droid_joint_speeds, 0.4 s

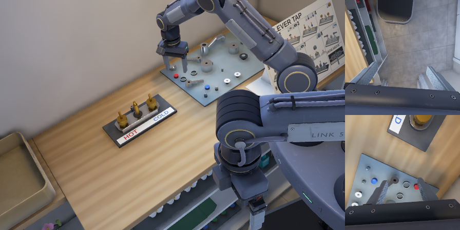R joints 33 34 -41 80 16 55 62, 301 -637 128, 0 0 -100, 73 -69 0, 66. L joints -27 17 -3 85 -17 87 27, 427 127 382, 0 0 -100, 0 100 0, 110. Torso joints 570. Base. Camera 591 428 974, -15 -69 -71, -93 35 -14

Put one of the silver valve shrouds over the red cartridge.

[0.59, -0.02, 0.16, 0.02, 0.12, -0.10, -0.78, 0.40, 0.00, 0.00, 0.00, 0.00, 0.00, 0.00, 0.00, 0.00, 0.000, 0.000, 0.000, 0.000]
